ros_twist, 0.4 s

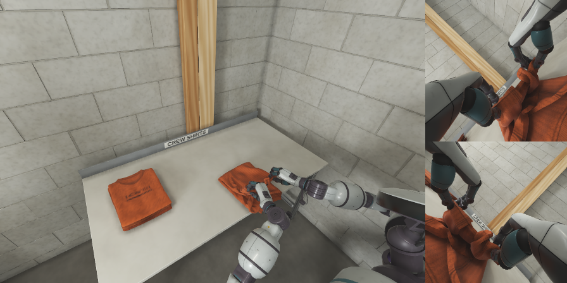R 695 -185 106, 69 1 -73, 69 32 65, 1, tips 23 50 151, 29 73 155, 6 71 153. L 685 -2 103, 68 0 -74, -70 32 -64, 0, tips 23 -51 151, 31 -71 155, 6 -69 153. Base. Camera 223 581 1004, 66 -44 -61, -54 -84 2

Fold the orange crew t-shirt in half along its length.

right_twist: {linear: {x: -0.031, y: -0.002, z: -0.078}, angular: {x: -0.01, y: -0.27, z: -0.01}}
right_gripper: {position: 0.000}
right_thumb: {thumb_x: 0.000, thumb_y: 0.000, thumb_z: 0.000}
right_index: {index_x: 0.000, index_y: 0.000, index_z: 0.000}
right_middle: {middle_x: 0.000, middle_y: 0.000, middle_z: 0.000}
left_twist: {linear: {x: -0.030, y: -0.002, z: -0.077}, angular: {x: 0.01, y: -0.27, z: 0.00}}
left_gripper: {position: 0.000}
left_thumb: {thumb_x: 0.000, thumb_y: 0.000, thumb_z: 0.000}
left_index: {index_x: 0.000, index_y: 0.000, index_z: 0.000}
left_middle: {middle_x: 0.000, middle_y: 0.000, middle_z: 0.000}
cmd_vel: {linear: {x: 0.000, y: 0.000}, angular: {z: 0.000}}
